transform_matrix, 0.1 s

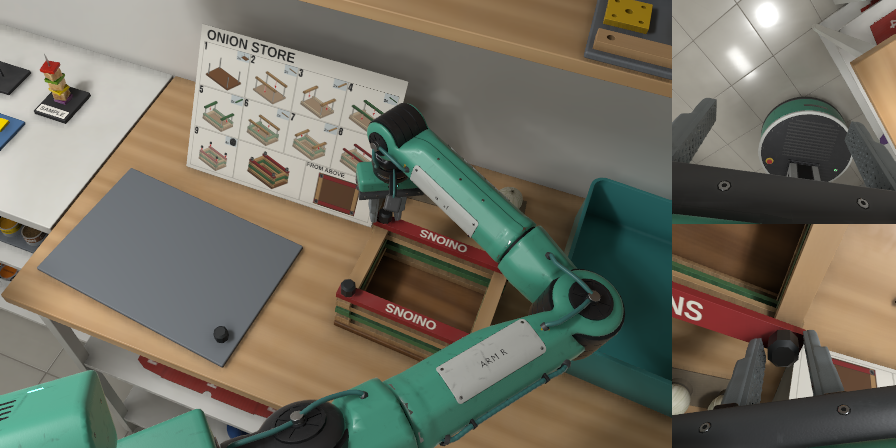R 472 -560 130, -1 1 -100, 29 96 0, 33. L 646 251 211, 0 0 -100, 0 -100 0, 110. Base. Camera -114 -180 1060, 52 -25 -81, -40 -91 2
right matrix: -0.956 0.292 -0.008 0.472 0.292 0.956 0.005 -0.560 0.009 0.003 -1.000 0.130; gripper: 0.033
left matrix: 1.000 0.000 -0.002 0.646 0.000 -1.000 0.001 0.251 -0.002 -0.001 -1.000 0.211; gripper: 0.110
base: 0.000 0.000 0.000

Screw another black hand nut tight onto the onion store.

right matrix: -1.000 0.000 -0.010 0.473 0.000 1.000 0.003 -0.560 0.010 0.003 -1.000 0.131
left matrix: 1.000 0.000 -0.001 0.646 0.000 -1.000 0.000 0.251 -0.001 0.000 -1.000 0.211
